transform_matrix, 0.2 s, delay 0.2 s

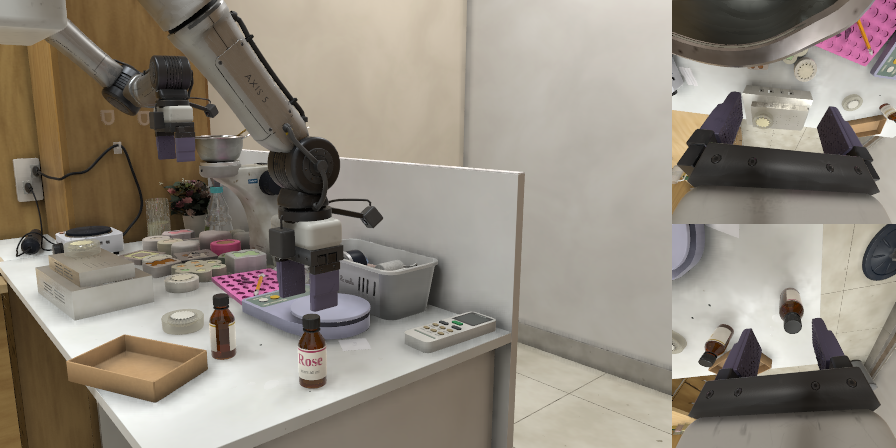R 235 -641 126, 0 0 -100, 0 -100 0, 64. L 308 -40 279, 0 0 -100, 0 -100 0, 94. Camera -187 -1260 364, 60 78 -19, 79 -61 -2
right matrix: 1.000 0.001 0.003 0.235 0.001 -1.000 -0.001 -0.641 0.003 0.001 -1.000 0.126; gripper: 0.064
left matrix: 1.000 0.000 0.000 0.308 0.000 -1.000 0.000 -0.040 0.000 0.000 -1.000 0.279; gripper: 0.094

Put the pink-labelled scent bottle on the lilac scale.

right matrix: 1.000 0.001 0.001 0.233 0.001 -1.000 -0.003 -0.646 0.001 0.003 -1.000 0.117
